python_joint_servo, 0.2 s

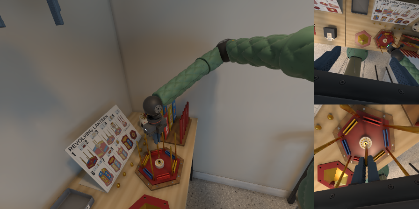R joints 80 65 -103 121 73 -73 85, 614 -330 194, 0 0 -100, -43 -90 0, 7. L joints 120 20 -94 89 -62 97 -110, 738 -64 746, 0 0 -100, 0 -100 0, 110. Torso joints 870. Base. Camera 350 162 710, 39 -79 -48, -92 -39 -9
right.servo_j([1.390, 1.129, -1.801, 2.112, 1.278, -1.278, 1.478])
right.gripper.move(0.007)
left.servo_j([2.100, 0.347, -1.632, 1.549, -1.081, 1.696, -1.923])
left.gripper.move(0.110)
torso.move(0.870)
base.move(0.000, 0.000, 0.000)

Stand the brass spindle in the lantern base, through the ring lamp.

right.servo_j([1.376, 1.112, -1.816, 2.099, 1.261, -1.258, 1.465])
right.gripper.move(0.000)
left.servo_j([2.100, 0.347, -1.632, 1.552, -1.081, 1.695, -1.921])
